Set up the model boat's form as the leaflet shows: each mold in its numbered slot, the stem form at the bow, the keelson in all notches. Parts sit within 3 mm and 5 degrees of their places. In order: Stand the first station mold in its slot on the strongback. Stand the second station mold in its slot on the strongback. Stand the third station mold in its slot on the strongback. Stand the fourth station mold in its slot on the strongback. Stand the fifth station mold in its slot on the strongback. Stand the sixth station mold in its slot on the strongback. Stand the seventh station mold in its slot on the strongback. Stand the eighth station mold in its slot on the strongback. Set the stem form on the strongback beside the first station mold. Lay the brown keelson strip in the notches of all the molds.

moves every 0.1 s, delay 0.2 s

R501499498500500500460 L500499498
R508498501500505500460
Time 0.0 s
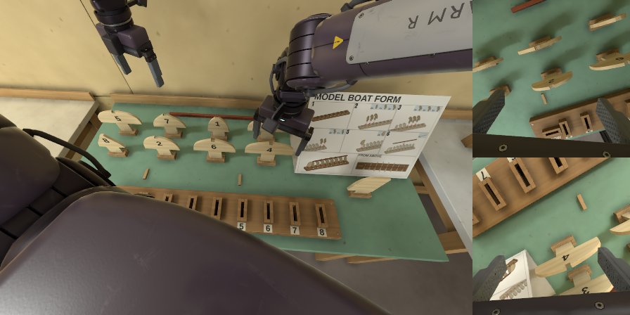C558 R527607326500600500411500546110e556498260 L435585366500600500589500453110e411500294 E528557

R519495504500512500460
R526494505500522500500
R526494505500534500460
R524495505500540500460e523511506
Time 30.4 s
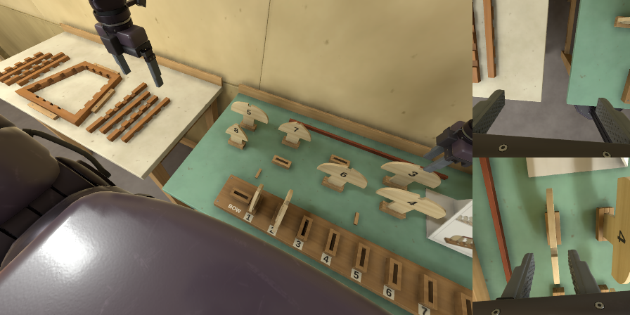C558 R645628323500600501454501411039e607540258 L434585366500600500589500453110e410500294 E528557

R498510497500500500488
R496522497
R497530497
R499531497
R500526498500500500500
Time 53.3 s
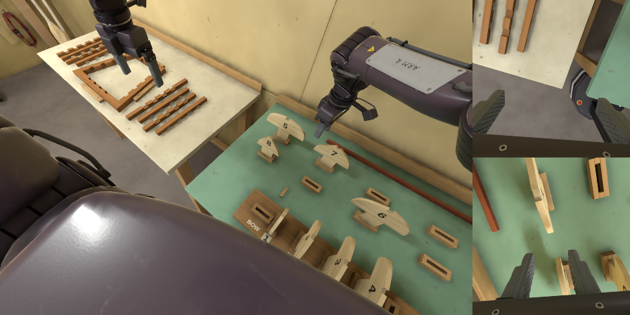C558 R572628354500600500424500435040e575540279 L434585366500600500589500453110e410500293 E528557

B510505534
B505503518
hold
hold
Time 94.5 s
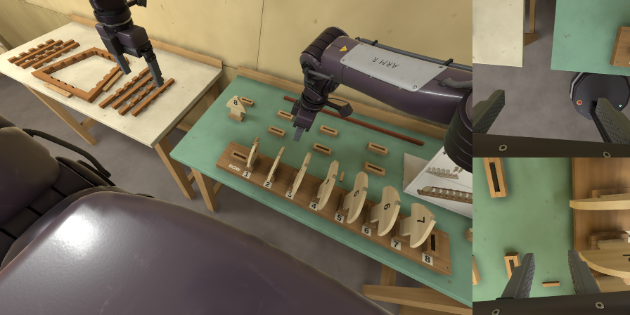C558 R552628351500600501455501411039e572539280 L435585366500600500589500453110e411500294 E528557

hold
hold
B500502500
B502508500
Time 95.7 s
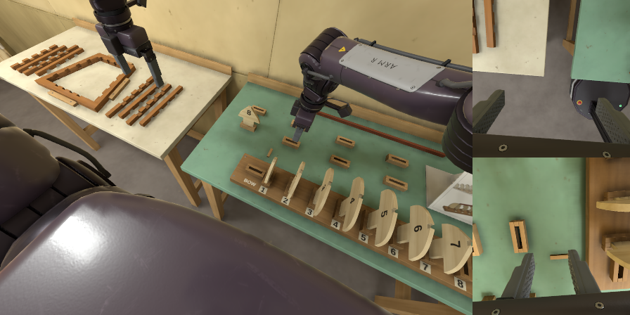C558 R551628351500600501455501411039e571539281 L434585366500600500589500453110e410500294 E528557

B517552499
B518551500
B517549500
B515546499
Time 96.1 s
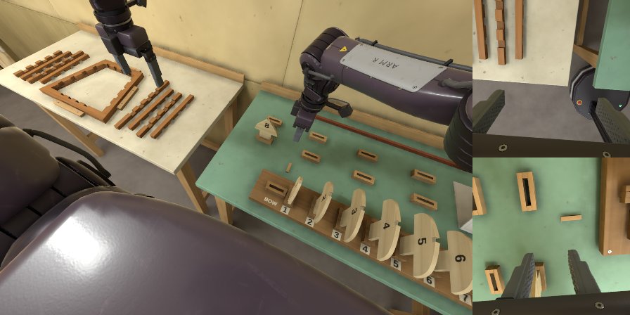C558 R552628351500600501455501411039e574539278 L435585366500600500589500453110e413500292 E528557

B513541499
B512535500
B510528500
B507520500
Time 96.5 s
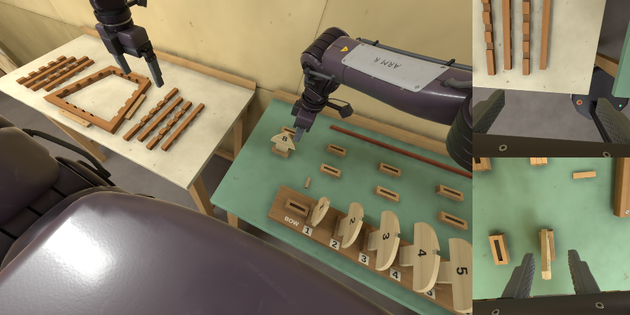C558 R552628351500600500455501411039e573538279 L435585365500600500589500453110e411500293 E528557

B504512500
hold
hold
hold
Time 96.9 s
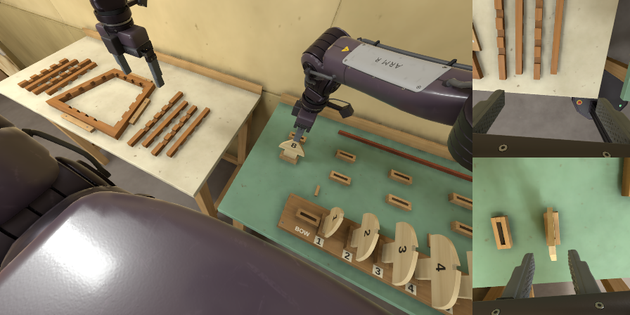C558 R552628351500600500455500411039e573538279 L435585365500600500588500453110e411500293 E528557

hold
hold
hold
hold
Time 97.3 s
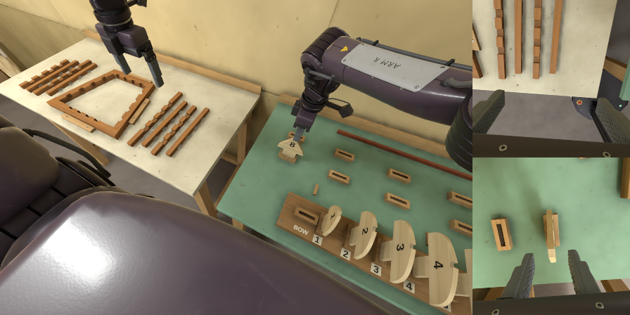C558 R552628351500600501455501411039e571539281 L435585366500600500588500453110e410500294 E528557

hold
hold
hold
R499510498500500500488
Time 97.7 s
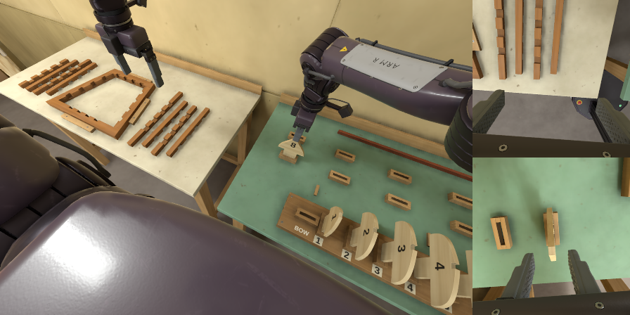C558 R552628351500600501455501411039e572539280 L435585366500600500589500453110e410500294 E528557

R497522499
R497529500
R499531499
R500527498
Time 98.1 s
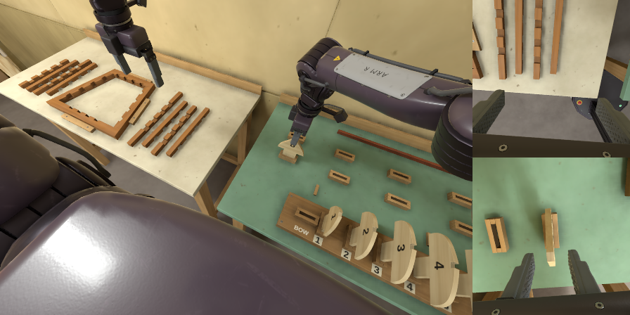C558 R551638352500600500455500411037e570544281 L435585366500600500589500453110e411500294 E528557

R501519498
R501509497
R501502497500500500500
hold
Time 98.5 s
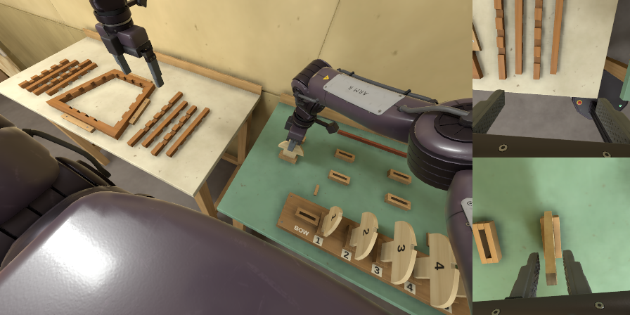C558 R551645352500600500455500411027e569550282 L435585366500600500589500453110e410500294 E528557

R500499498500500500472
hold
hold
hold
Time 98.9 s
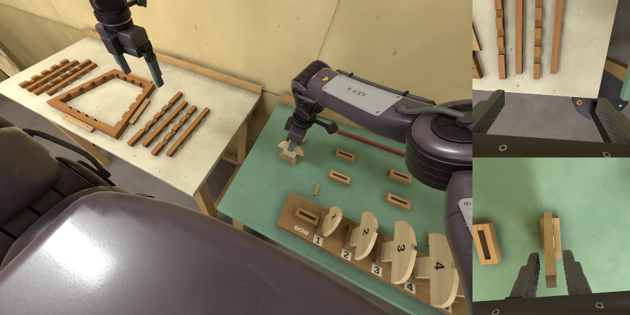C558 R551645352500600500455500411024e568550282 L435585366500600500589500453110e410500294 E528557

hold
hold
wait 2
R500488497
R502476496500499500500
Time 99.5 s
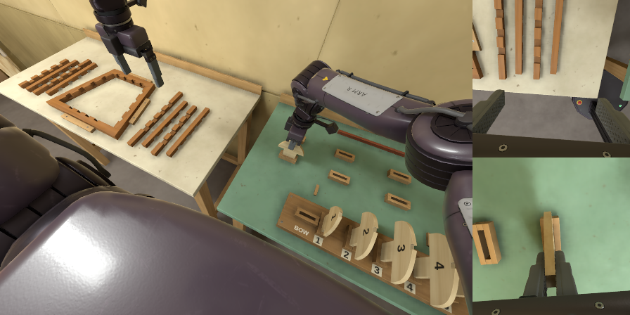C558 R551645352500600500455500411008e568550282 L435585366500600500589500453110e410500294 E528557

R509467488500495500500
R515464479500490500500
R520468474500482501500e530469484
R523475471499476501500
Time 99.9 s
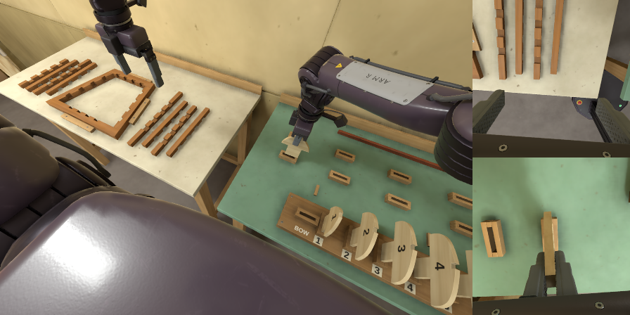C558 R554632347501600501462501408008e578540278 L435585366500600500589500453110e411500294 E528557

R524478469499473500500
R524479470500473500500
R524480470500473500500
R524481469499473500500
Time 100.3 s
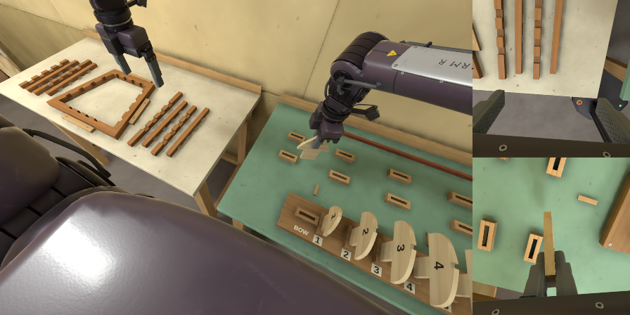C558 R564622335500600501501501400008e591528268 L435585366500600500589500453110e410500294 E528557

R524482469499473500500
R525483469500473500500
R525483469500473500500e514481471
R525483468500473500500
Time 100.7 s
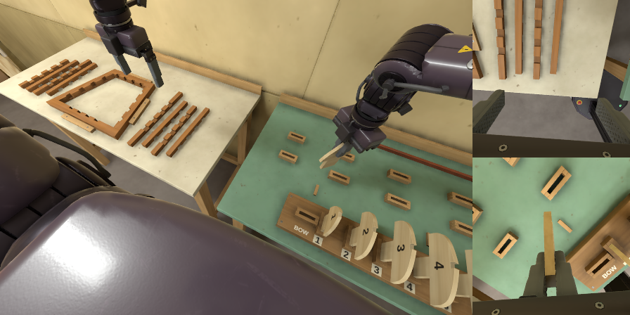C558 R577613321500600500547500412008e601519255 L435585366500600500589500453110e410500294 E528557

R524482468500473500500
R524482469499474500500e513492470
R526482468499475500500e515497469
R526483468500477500500
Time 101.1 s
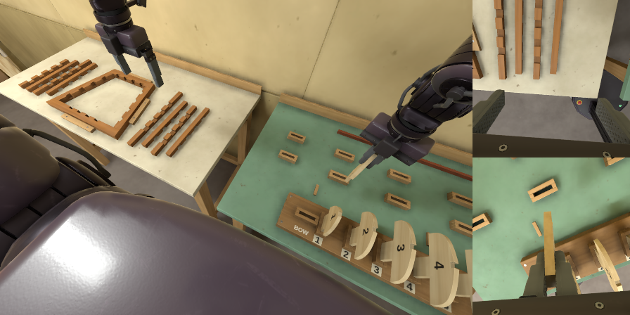C558 R586606309500600500575500434008e608512240 L434585366500600500589500453110e410500294 E528557

R521485473500485500500
R515489480499493500500
R508494490
R502498497
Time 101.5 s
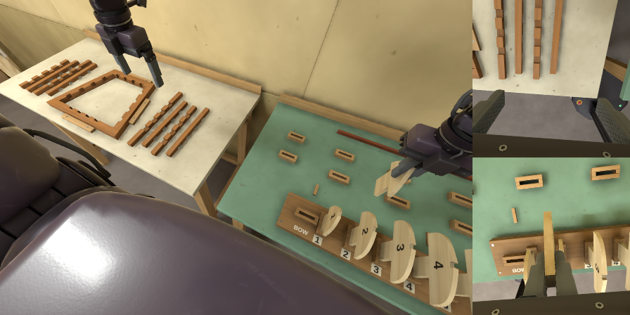C558 R595600298499600500589501454008e612511227 L434585366500600500589500453110e410500295 E528557

hold
hold
hold
B499496500
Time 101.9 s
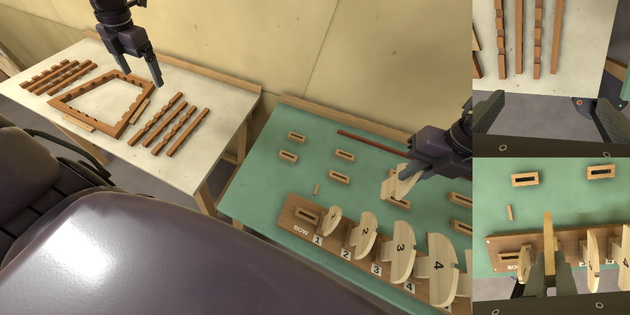C558 R596600297500600499589500454008e613511226 L434585366500600500589500453110e410500294 E528557

B498489500
B496481500
B494473500
R503500496501500500500 B493465500
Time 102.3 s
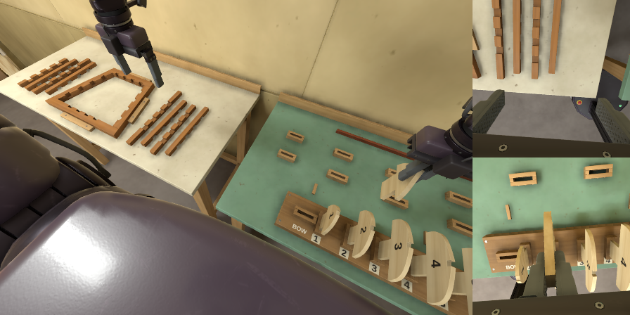C558 R597600297500600499589500454008e614511225 L435585366500600499589499453110e411500293 E528557

B492459500
B491453500
B490448500
B489444500
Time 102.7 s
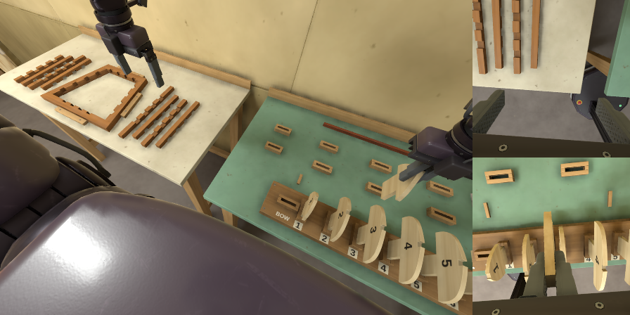C558 R596600297500600500589500454008e611511228 L435585366500600500588500453110e408500296 E528557

B488440499
B487437499
B487435500
B487434500
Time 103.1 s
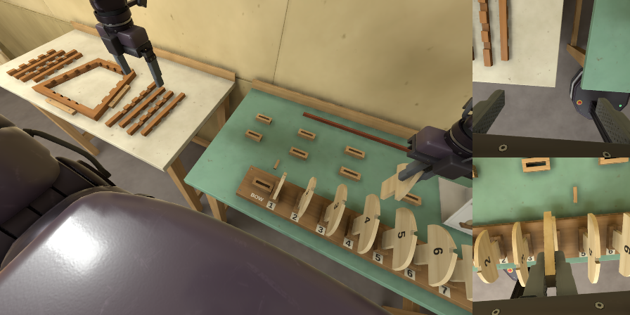C558 R596600297500600500589500454008e613511226 L435585366500600500589500453110e410500294 E528557

B486434500
B487435500
B487437500
B488440500
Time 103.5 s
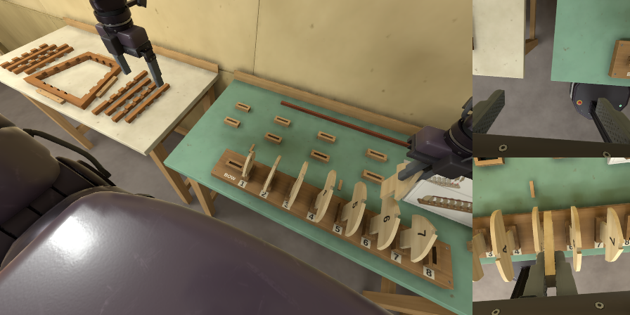C558 R596600297500600500589500454008e613511227 L434585366500600500589500453110e410500295 E528557

B489444500
B490448500
B490453499
R499499500 B491459499
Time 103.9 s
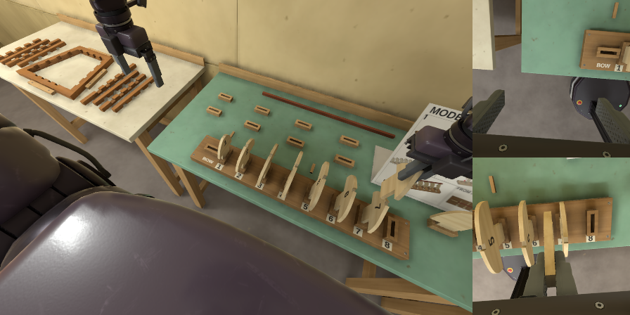C558 R596600298500600500589500454008e610511229 L434585366500600500589500453110e407500297 E528557

B493466500
B495473500
B496481500
B498489500
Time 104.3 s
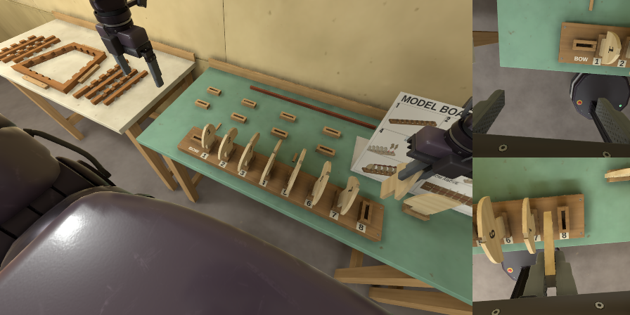C558 R596600298500600500589500454008e612511227 L434585367500600500589500453110e409500296 E528557

hold
L497501500
hold
hold
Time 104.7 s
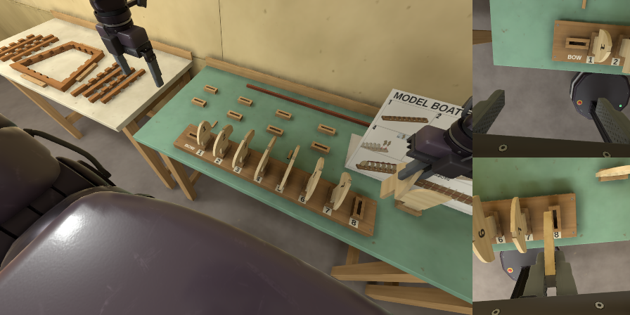C558 R596600298500600500589500454008e612511227 L434585366500600500589500453110e410500295 E528557

hold
hold
hold
hold
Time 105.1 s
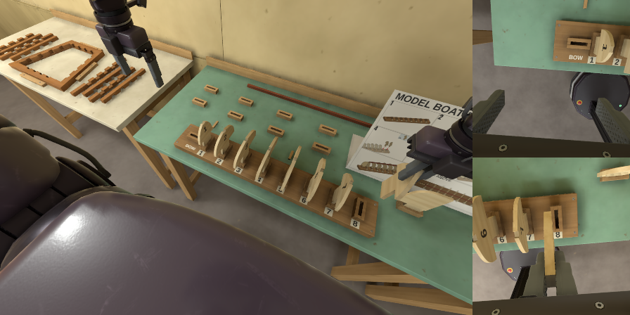C558 R596600297500600500589500454008e613511227 L434585366500600500589500453110e410500295 E528557

hold
R500510499
R501523498
R502537498e509520510
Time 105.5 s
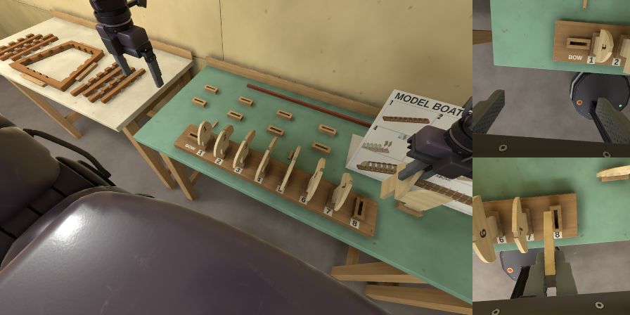C558 R596603298500600500589500454008e613512227 L434585366500600500589500453110e410500295 E528557

R502546498e512528513
R501548498e512532513
R500543499e510531511
R500532498
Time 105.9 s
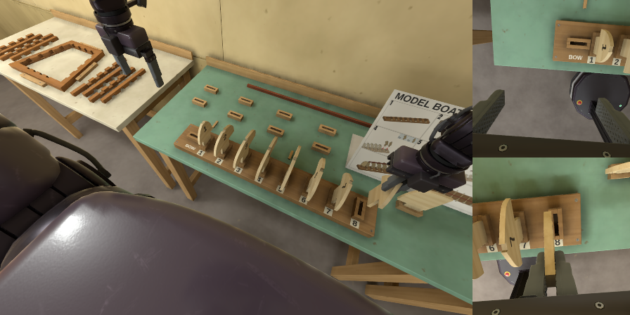C558 R596621297500600499589500454008e618523232 L434585366500600500589500453110e410500295 E528557

R500519498
R500508498e502508503
hold
hold
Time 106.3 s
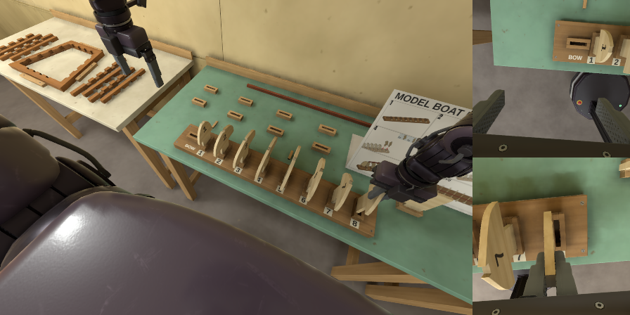C558 R596631297500600500589500454008e620530234 L434585366500600500589500453110e410500294 E528557

hold
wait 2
R500499500
hold
hold
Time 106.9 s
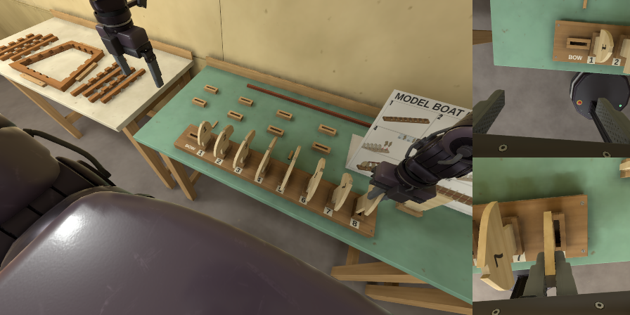C558 R597631297500600500589500454008e620530234 L434585366500600500589500453110e410500295 E528557

hold
R501500498
R503500496
R505500496
R505500496
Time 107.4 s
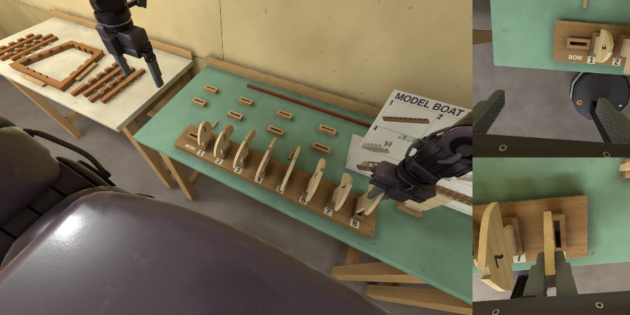C558 R597631297500600500589500454008e620530233 L434585366500600500589500453110e410500295 E528557

R504501496
R503502496
R502502497
R501502498
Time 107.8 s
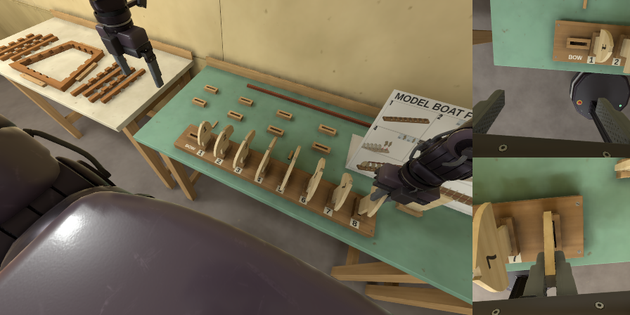C558 R599632296500600500589500454008e620531232 L434585366500600500589500453110e410500295 E528557

R501503499501501499500
R500504499
R500505498500500500500
R500505498e501508503
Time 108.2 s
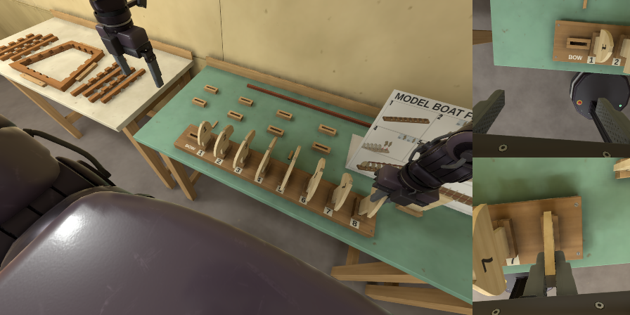C558 R599633296501600501588500453008e621532232 L434585366500600500589500453110e410500295 E528557

R500505499e502510502
R500505499e502509502
R500505499
R500505498
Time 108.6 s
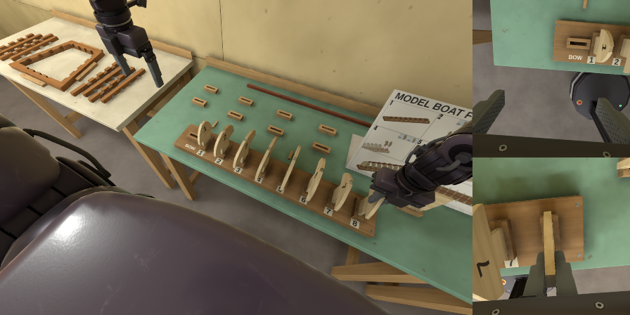C558 R599636296500600500588500453008e622535232 L434585366500600500589500453110e410500295 E528557

R500505499
R500505499
hold
hold
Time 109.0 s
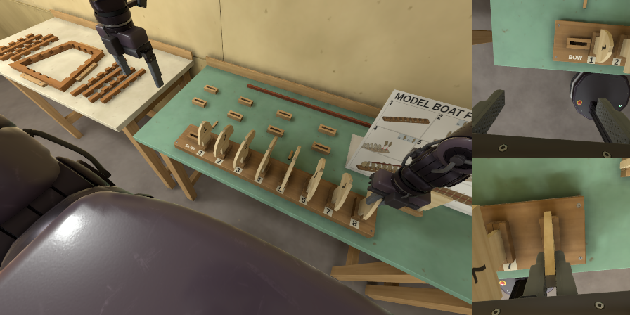C558 R599638296500600500589500453008e622536233 L434585366500600500589500453110e410500295 E528557

hold
R500502498500500500531
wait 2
R501501498
hold
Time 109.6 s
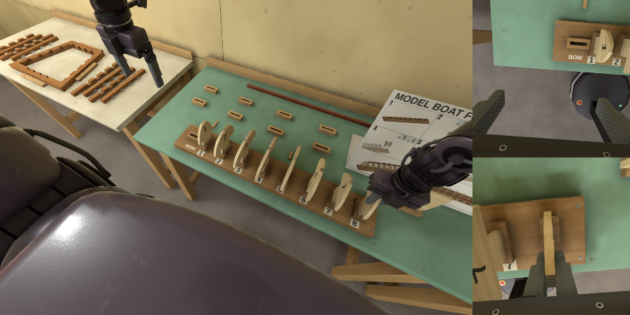C558 R599638296501600500589499454009e622536233 L434585366500600500589500453110e410500295 E528557

R500499499
hold
hold
hold
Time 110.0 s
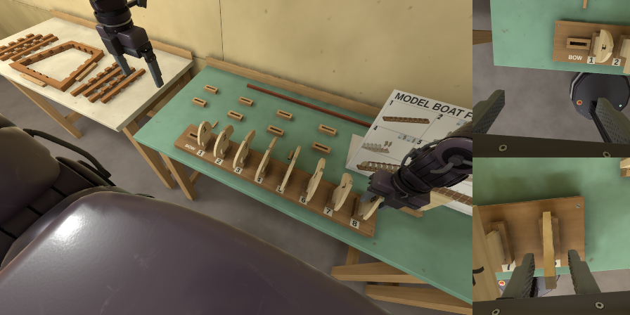C558 R599638296501600500589499453039e622536233 L434585366500600500589500453110e410500295 E528557

R500486499
R501471499
R504460499500504501500
R509456498500510501500
R517467499500517500500
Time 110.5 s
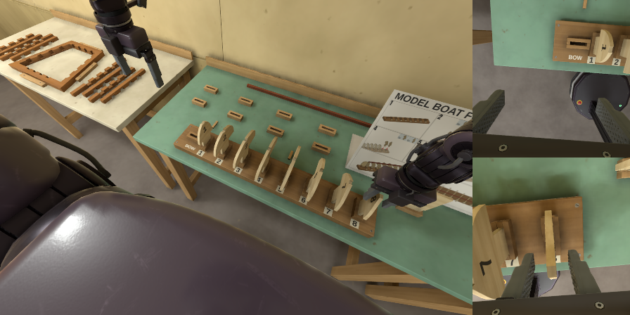C558 R600627296500600500587500451039e622532230 L434585366500600500589500453110e410500294 E528557

R523484500500524500500e499495496
R527496501500526500500
R528499502500526500500
R527502501500527500500
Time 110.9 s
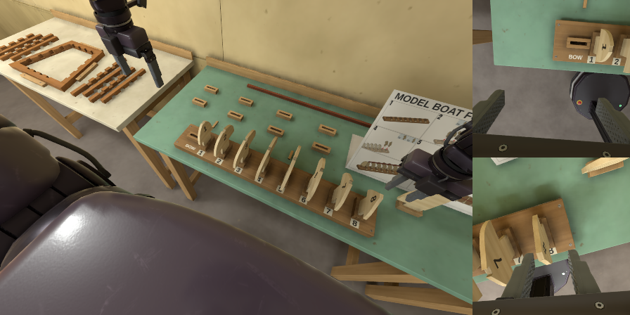C558 R609618297500600501567500426039e622530226 L434585366500600500589500453110e410500295 E528557

R527504500500527500500
R526506500500526500500
R526507500500526500500
R526507501500526499500
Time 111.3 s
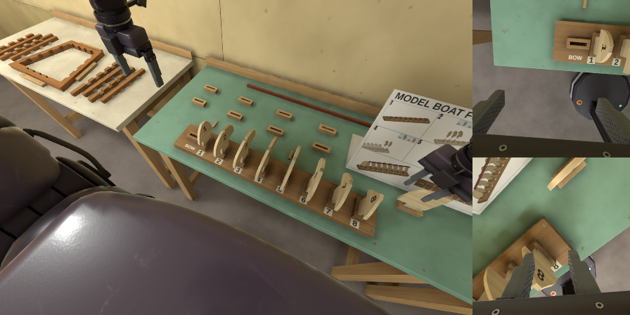C558 R620619298500600500536500407039e623533226 L434585366500600500589500453110e410500294 E528557

R526507501500526499500e499503508
R526507501500526500500
R526507501501526500500
R526508500501526500500
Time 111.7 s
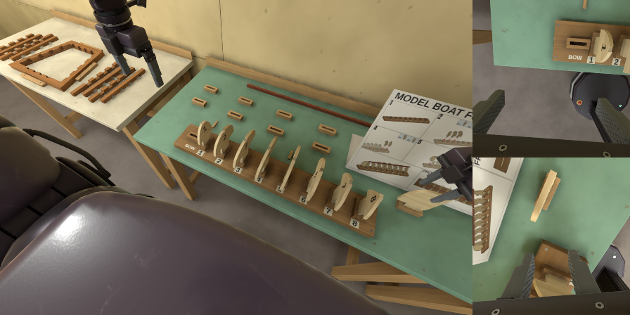C558 R632623299500600500496500400039e623535228 L434585366500600500589500453110e410500295 E528557

R527508500500525500500
R525507500500518499500
R520505501500509499500
R511502500
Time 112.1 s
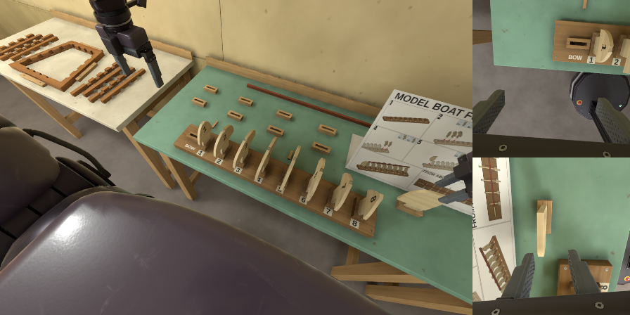C558 R644627300500600500458500409039e623539231 L434585366500600500589500453110e410500295 E528557

hold
hold
hold
hold
